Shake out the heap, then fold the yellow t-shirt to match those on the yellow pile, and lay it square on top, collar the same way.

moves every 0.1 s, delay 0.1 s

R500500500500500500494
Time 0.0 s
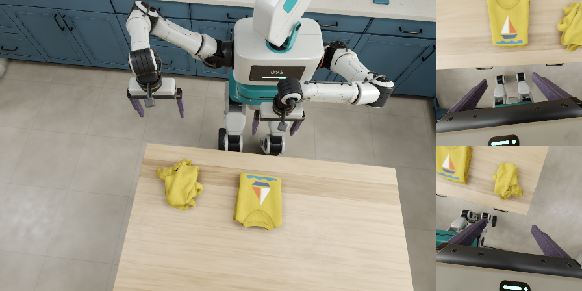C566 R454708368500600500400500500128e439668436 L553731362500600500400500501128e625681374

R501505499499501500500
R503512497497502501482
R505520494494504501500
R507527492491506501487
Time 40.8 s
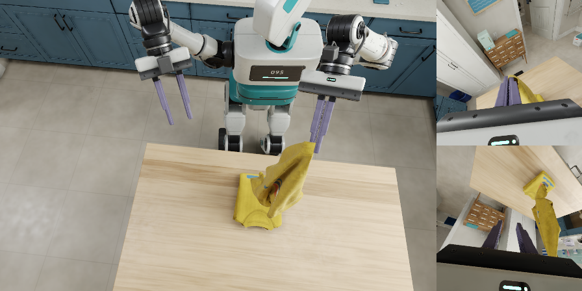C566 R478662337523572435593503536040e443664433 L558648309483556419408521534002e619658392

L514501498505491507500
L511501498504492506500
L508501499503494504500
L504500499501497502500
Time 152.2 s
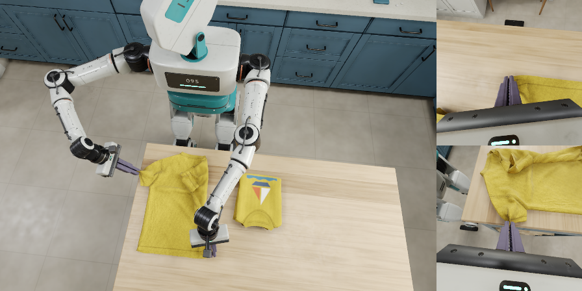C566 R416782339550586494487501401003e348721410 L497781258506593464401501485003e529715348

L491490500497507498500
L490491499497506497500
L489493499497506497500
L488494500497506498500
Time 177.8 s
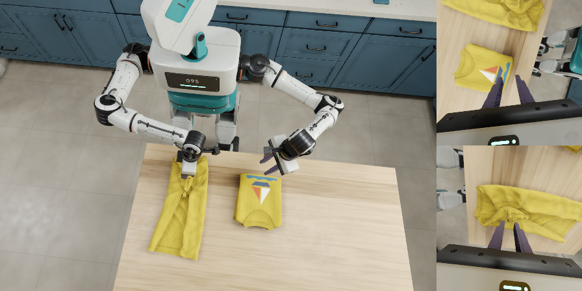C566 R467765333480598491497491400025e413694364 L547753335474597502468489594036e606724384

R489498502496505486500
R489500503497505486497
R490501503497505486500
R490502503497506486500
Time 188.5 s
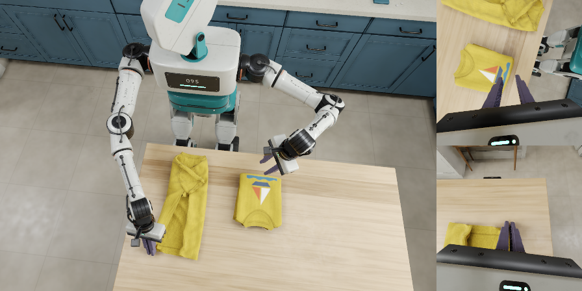C566 R439785259499589455403510522004e415719361 L547752335474597502468489594036e606723385

hold
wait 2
R501497500
R503494500
R506492500
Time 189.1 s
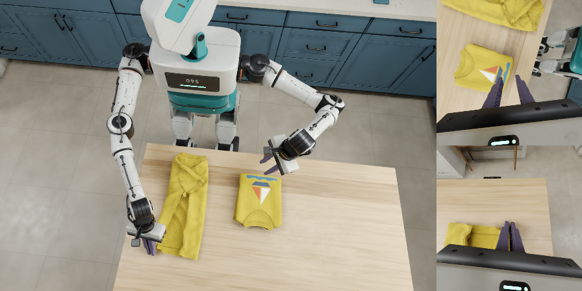C566 R439785259499589455403510522004e416718361 L547753335474597503468489594036e606723385

R509491500
R512493499499498501500
R513496499498497502500
R513498500499496502500
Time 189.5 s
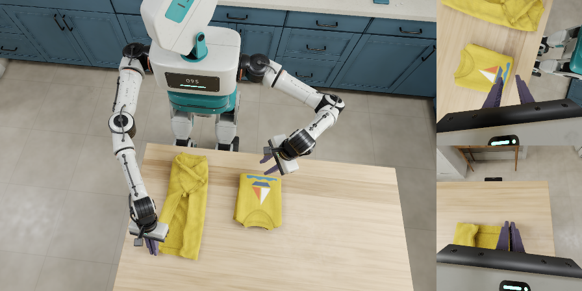C566 R443781259499589454403510521004e418717361 L547752335474597502468489594036e606723385

R514499500499496502500
R515501499499496502500e510498500 Le500501500
R514504499498497502500
R509504499498498502500
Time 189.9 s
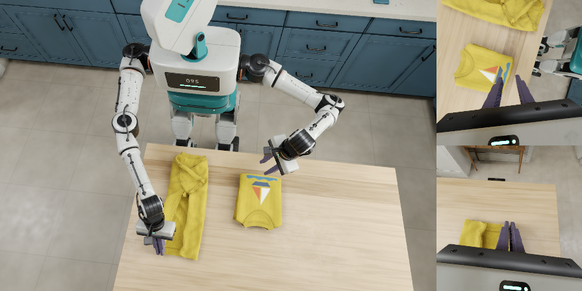C566 R449781259499588453401507515004e421717361 L547752335474597502468489594036e606723385

R506505500
R503503500500499500500
R501501500
hold
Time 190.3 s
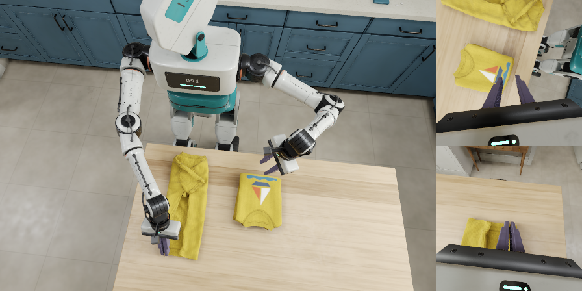C566 R452783259498587451401505513004e423717361 L547753335474597503468489594036e606723385

hold
R498499500
R496498500
R493498500
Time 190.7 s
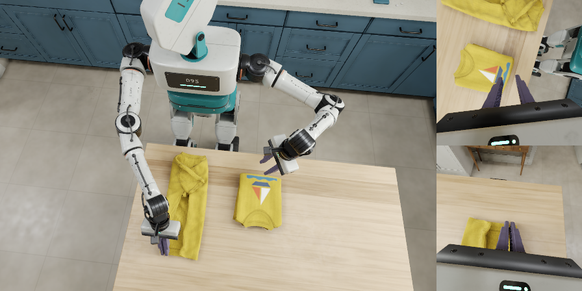C566 R452783259499587451401506513004e423717361 L547753335474597503468489594036e606723385

R491499500
R491501500
R491502500
R494503501
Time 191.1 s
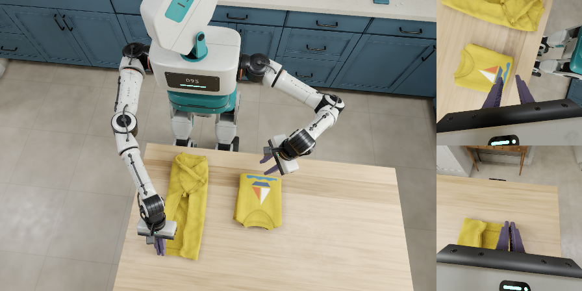C566 R449782259498587451401506513004e419717361 L547752335474597502468489594036e606723385

R496503501
R498502501501500501500
R499501500
R501501500500500500500
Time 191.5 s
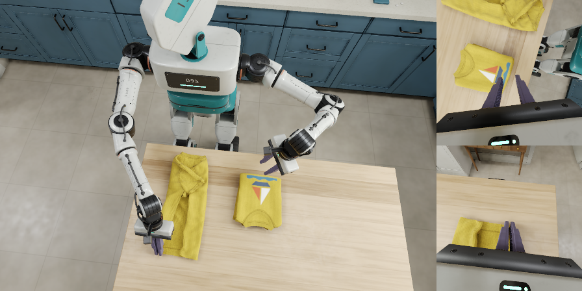C566 R446783259498587451401505513004e418717361 L547752335474597502468489594036e606723385

hold
hold
hold
R499499500500500500514
R498499499500500500521
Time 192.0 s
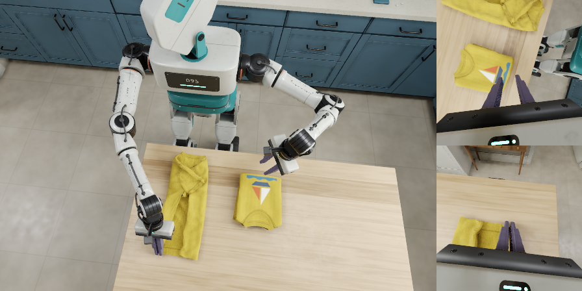C566 R446783259498587451401505513004e418717361 L547753335474597502468489594036e606723385

R499499499
R502499500500500500524
R502498500
R502496499
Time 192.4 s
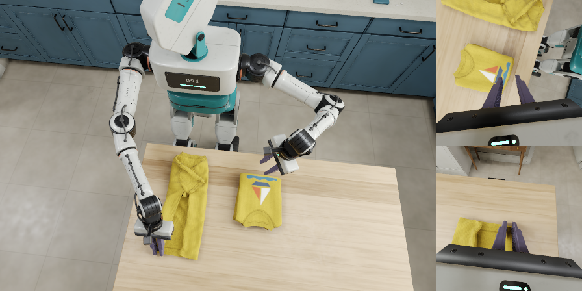C566 R446783259498587451401505513025e418717361 L547753335474597502468489594036e606723385

R502494498
R503491499
R502487501501499500500
R502484503502499501500
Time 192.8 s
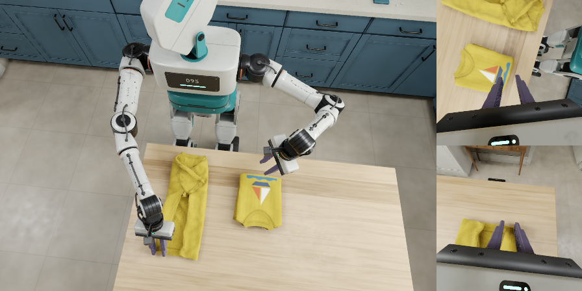C566 R447780259498587451401505513028e419716361 L547753335474597503468489594036e606723385

R502482507503498501500
R502482512504498500500
R500484517505499500500
R501488520505500500500e485486503
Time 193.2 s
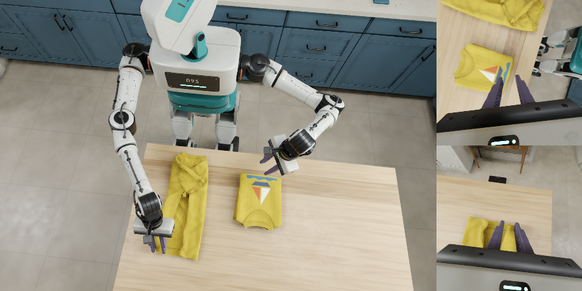C566 R448773262499589455401504510028e418712361 L547753335474597503468489594036e606723385

R500493513503500500500e489489503
R499498505
hold
hold
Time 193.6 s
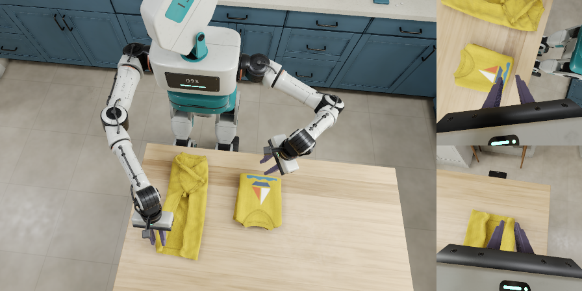C566 R448769267499591459401503510028e414707361 L547752335474597502468489594036e606724385

R501499504500496500500 L497500501499503500500
R501498509500492501500 L494500502499506500500
R499495514500488502500 L491501504498508499500e498497497
R500494518501485502500 L488502504498510499500e498494496
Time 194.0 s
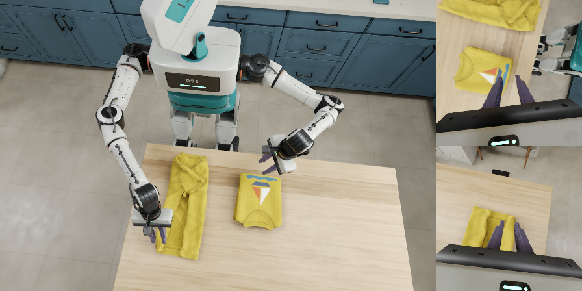C566 R448769270501591459400502502028e410707362 L545753336474597503474490596036e606724384

R500494521501484503500 L487502504497511499500e497497495
R500495521501483503500 L487501504497512499500e495500493
R501494520501483503500 L488501505498512499500
R501495520501483502503 L487502505498512499500
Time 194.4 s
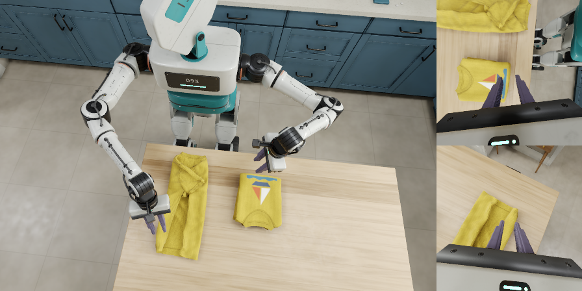C566 R448766279507592461403498477028e399703365 L540753338477597503491495599036e604722382

R500496520501483502500 L487503504497512499500e494498492
R499495520501484503500 L487503504497511499500e497494495
R500496520501484503500 L488502504498511499500e497495495
R501496519501483503500 L488502504498512499500
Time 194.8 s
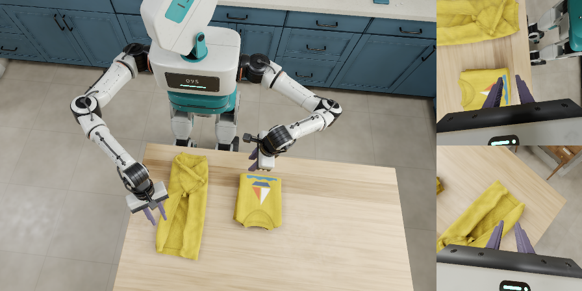C566 R448764288513592464412494453031e390702368 L534755340479598503509499600036e602722379

R500497519501483503500 L487502504497512499500
R500497519501484503500 L487503504497511499500
R501497519501484503500e490496507 L488503504498511499500e494497493
R500497519501484503503 L488503504498512499500e495492494
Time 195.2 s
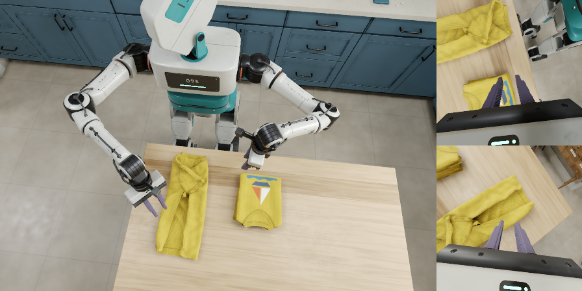C566 R448762296517593468427490432031e385702371 L528756341482598503526502596036e599721375

R500498519501483502500 L488503504497512499500
R500498519501483502500 L487503504497511499500
R500499518501484503500 L488503504498511499500
R501499518501484503500 L488503503498512499500
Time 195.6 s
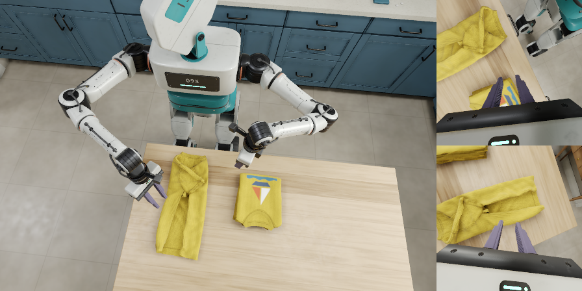C566 R448761305521594474447489416034e380701374 L523757343484599502543505590036e597720372

R500499518501484503500 L488504503497512499500
R500500518501483503500 L488504504497511499500
R500500518499483502500 L488503504498511499500e492494493
R500500518497484500500 L488503503499511499500e493490493
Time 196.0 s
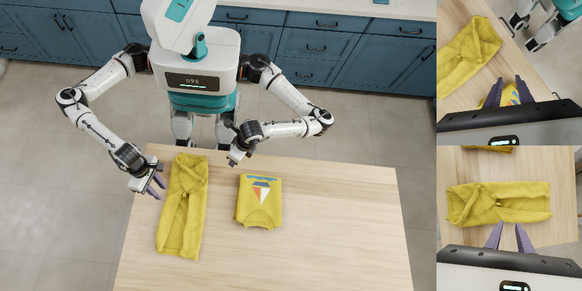C566 R448761313522595480471487405034e377702375 L518759345486599501559507581036e593720368

R500501518497484500500e487502510 L488503503499510499500
R500501518497484500500 L488504503499510500500
R501500517496484500500 L488504503499511500500
R501501517496483500503 L488505504499511499500
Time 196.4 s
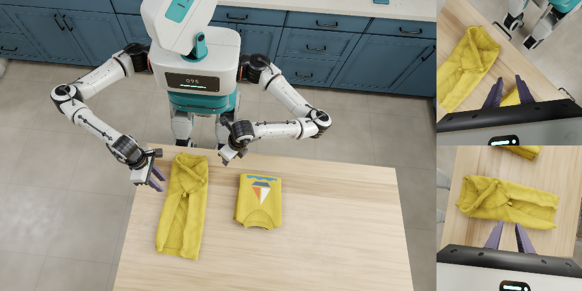C566 R448761321527594481495482402034e372703380 L512760346488599502571508570036e589718365

R501502517497483500500 L488505503499510499500
R501502517497484500500 L488505503499511499500
R501502517496484500500 L489505503499511499500
R500502517496484500500 L489505503499510499500
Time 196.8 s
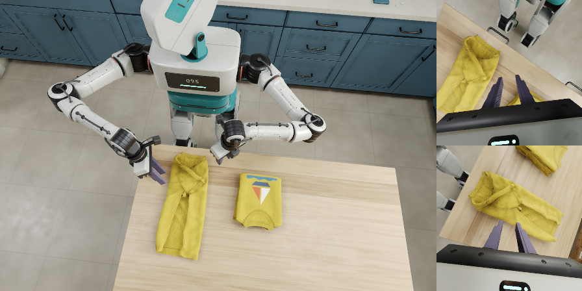C566 R448762328532593483520476405037e367705383 L507762347490599502582507557036e584719361

R501503517497484500500 L488505503499510500500
R501503517497483500500e493503507 L488505503498511500500
R501503516497483500500e494500507 L489506503498511499500
R501503516497484500500e493504507 L489506503499511499500
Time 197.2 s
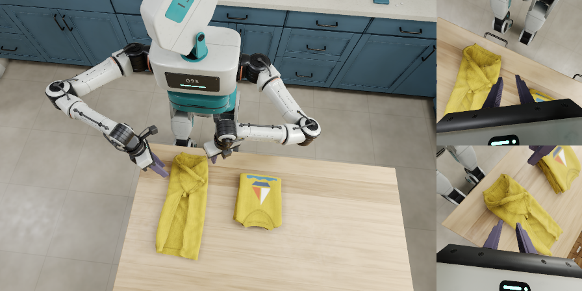C566 R448763336536592486543471415037e363707387 L502765348491600502590508542036e579720358

R501503516496484500500e493506507 L489506502499510499500
R501504516496484500500e495504506 L488506502499510499500
R501504516497484500500 L489506503499511499500
R501504516497483500503 L489506503499511500500
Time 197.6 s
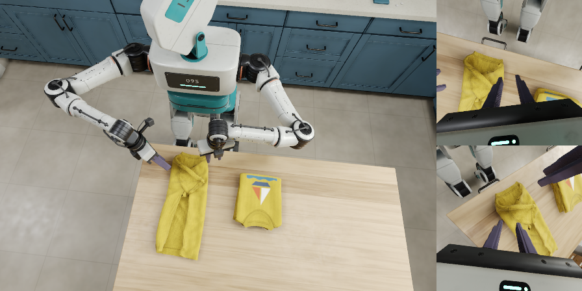C566 R449765343539592490562466430037e360709390 L497767350493600502596506527036e574721355

R501505516496483500500 L489506503498510500500
R501505515496485500500 L489506503498510499500
R501504512497487500500 L491505502499509499500
R501503509498491500500 L494504501500506500500
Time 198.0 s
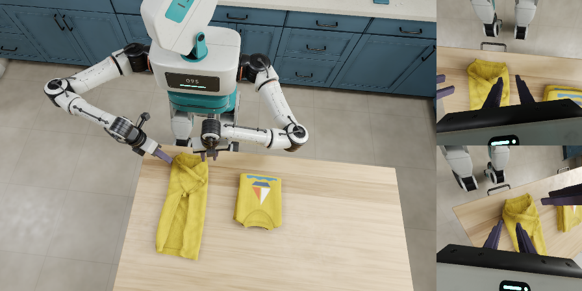C566 R449766349541591494577462449040e358712392 L492770351494600500599505511036e569722353

R500502505499495500500 L497502501500503500500
L499501500
hold
hold
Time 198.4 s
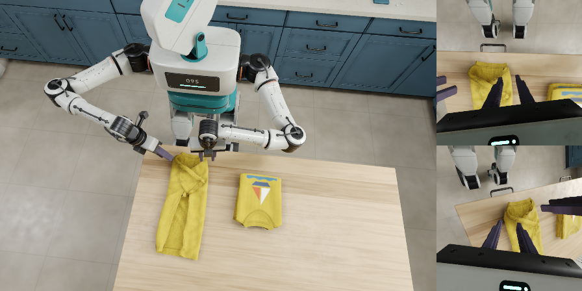C566 R449767351541591496581462455040e357712393 L491771351495600500600505507036e567722352

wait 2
R501503500499498501500 L499502500
R501507501498495501500 L498505499500501500500
R501511502497492502500 L496509498500502501500
R501513503496489502500 L495511498500503501503
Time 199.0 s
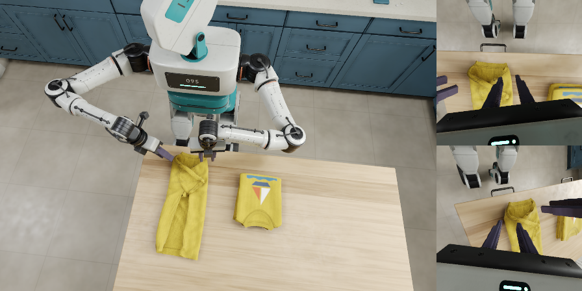C566 R450768351540591496582462457040e358713392 L490771351495600500600505507036e567723352

R502514503496488502500 L496511499500503501500
R503513502496488502500 L497511499500503501500
R503513501495490502500e502502497 L497512499
R503515501496492501500e503501497 L498513500500502500500
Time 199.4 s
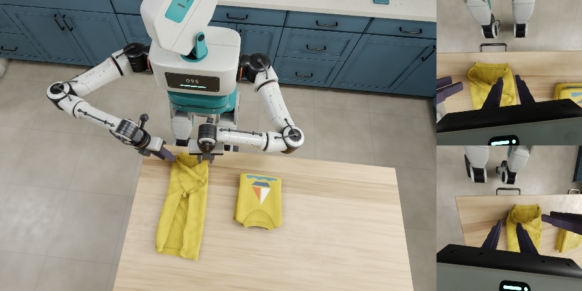C566 R450774352538592497589462476040e359715391 L489777350493600501600507502039e566726353

R505516500498494501500e503505495 L498515500
R506516500499497501500 L498515500
R506514499499498500500 L499513500
R505510500 L500509500
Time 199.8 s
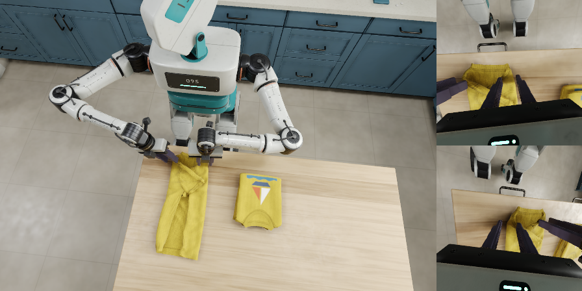C566 R452781353537593497592463486040e361717389 L488783350493600501600507500038e566729353

R502505500 L500505500
hold
hold
hold
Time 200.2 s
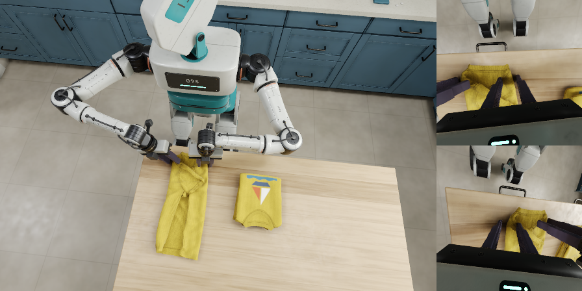C566 R454784353537593497592463487040e361719388 L488786350493600501600507500039e566730353

R501501499500500503497 L500500500499500501500
R501502499500500505489 L500501500499500501491
R501502499500500506500 L501502500
R501503499500500505479 L501501500500500500481
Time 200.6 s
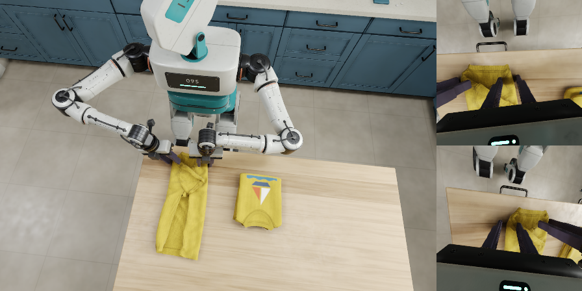C566 R454784352532595497594468487037e363718386 L488786350492600500600508500039e567731353

R501503500
R501502500500500500490 L500500500500500500477
hold
R499501500 L500501500500499500497
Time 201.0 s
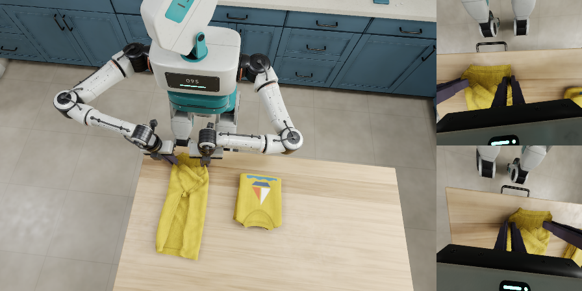C566 R454786352529596497595471487009e365717383 L488786350492600500600508500011e567731353

R500501500500500500495 L501501500500499500494
R500501500500499500495
hold
hold
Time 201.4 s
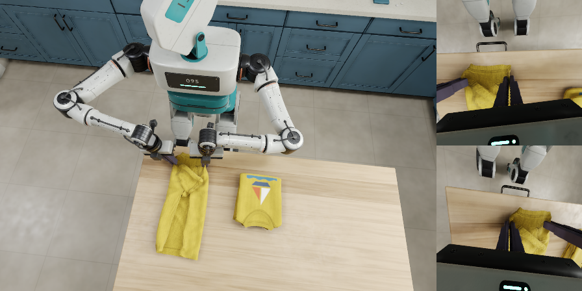C566 R454786352530595497595470487004e365717383 L488786350492600500600508501005e567731354

hold
R500501500500500501490 L500501500500500499490
hold
hold
hold
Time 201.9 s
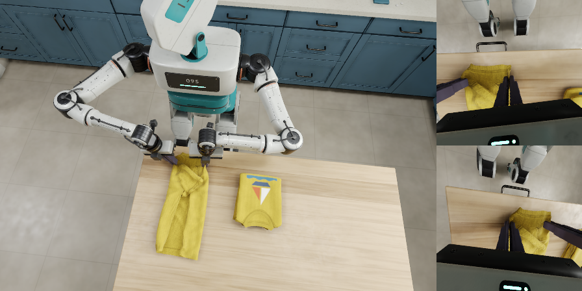C566 R454785352529596497595471487003e365717383 L488786350493600500600507501005e567731353

hold
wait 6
R499499500502503498500 L501499499501498502500
R499496500503507496500 L501495499502495505500
R498492499504510494500 L501491499503492508500
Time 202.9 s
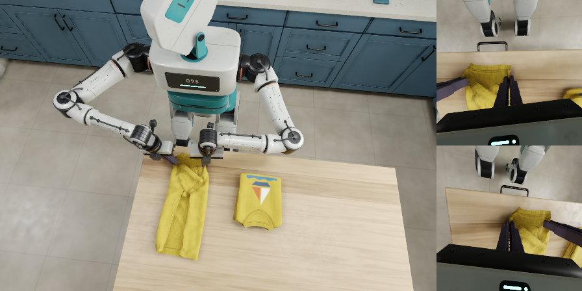C566 R454785352531595497594469484003e365718384 L488785350490600501599510503004e568731354

R498489499505512493500 L501488497504489509500
R498488497505513493500 L501487496505488510500
R499487496505514492500 L501486495504488510500
R499487496505514492500 L501486495504488510500
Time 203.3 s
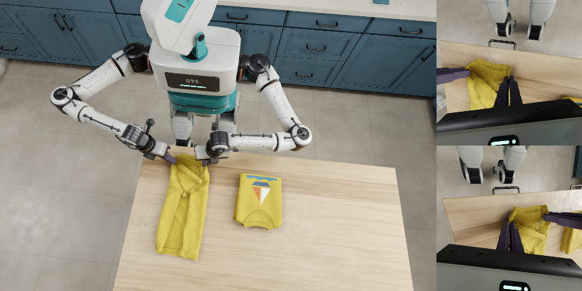C566 R454780351541591497585461465003e361718388 L488780349476597504595523520004e576732358

R498487495505513493500 L500487495505488509500
R498489495506513494500e495496507 L500489495506488507500
R498491496508513495500 L500491495508487506500
R498491495508513495500 L500491494508486506500
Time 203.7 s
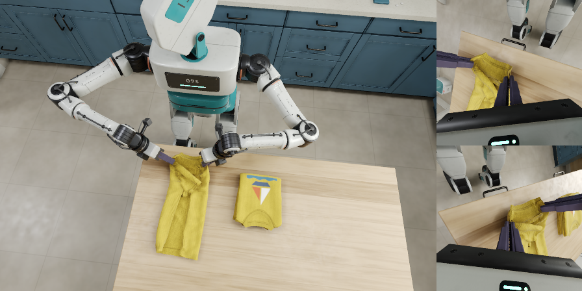C566 R453775349549587496571457445003e357718393 L488775346463593505586532540004e583732362

R499491494508513495500 L500491493508486506500
R499490493508513495500 L500490493508487505500e508497505
R498490492508512495500 L500490492508487505500
R498491491508512495500 L500491491507487505500
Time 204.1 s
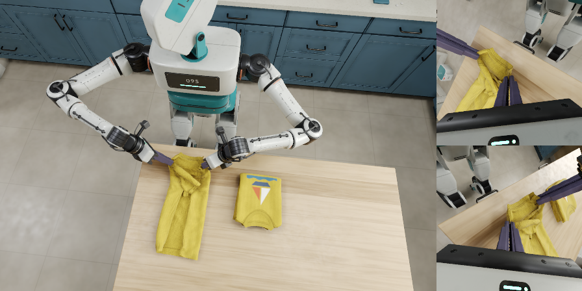C566 R453771346555583496555460427003e356718394 L488770343453588508573533560004e586732365

R498492492508513496500 L500492491508487505500
R498491491508513496500 L500492491508486505500
R498491491508513495500 L499491490508486505500
R498493491508513495500 L500492490508487505500
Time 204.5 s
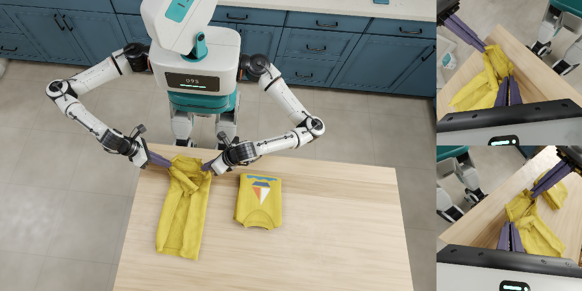C566 R452767342560580496537467413003e355718395 L488767339444583508556530577004e589733367

R498494490509512495500 L500493490509488505500
R498493489510512496500 L500494489510488503500
R498493489510512496500 L499493488510488502500
R498493488510512496500e501496497 L499493488510488502500
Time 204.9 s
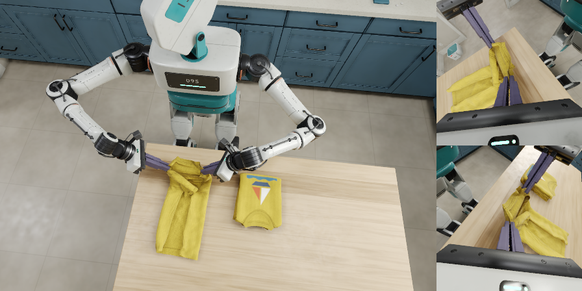C566 R451763338565576495518478404003e355718395 L487764335438578508538521590004e590733368

R498493487510512496500e502496496 L499493487511488503500
R498494486510511496500e502498495 L499493486511488503500
R498494486510511496500 L499494486511488502500
R497495486510512496500 L499495485511488502500
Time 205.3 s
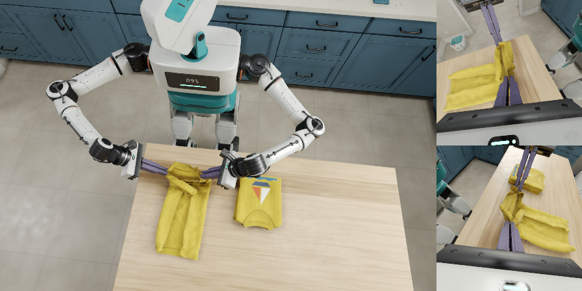C566 R451761332569572495499493400003e357717394 L487760329433573509520506598004e589733367

R498496486510512496500 L499496486511488503500
R498497485510512496500 L499498485510488503500
R498498485510512496500 L499498485510488502500
R497499484510512496500 L498499484511488501500
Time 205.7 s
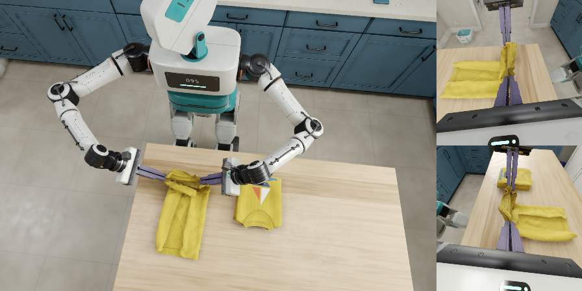C566 R450759326572569493481510402003e358717392 L486759322428569508503490600004e588734366

R497500482511512497500 L498500482511488501500
R497500481511512497500 L499500481511487501500
R498500481510512497500e506497493 L499500481511487500500e495496495
R498500481510512497500e506496493 L498500480510488500500e494495494
